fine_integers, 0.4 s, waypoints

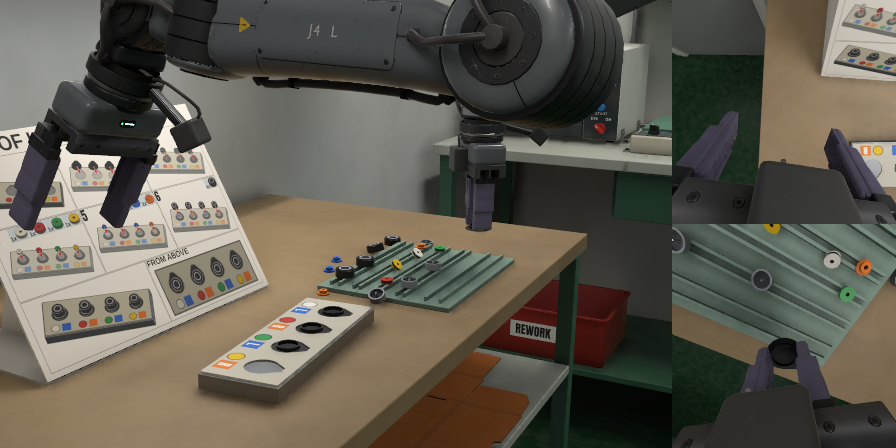R 176 -402 88, 0 0 -100, 60 -80 0, 27. L 326 295 228, 42 11 -90, -12 -98 -18, 94. Base. Camera -308 916 430, 47 -85 -24, -87 -49 0
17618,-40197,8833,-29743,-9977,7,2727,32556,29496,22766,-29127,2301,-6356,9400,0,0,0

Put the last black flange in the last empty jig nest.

19304,-25830,8868,-31064,-4764,15,29,32588,29457,22764,-29152,2277,-6338,9400,-13,-18,0
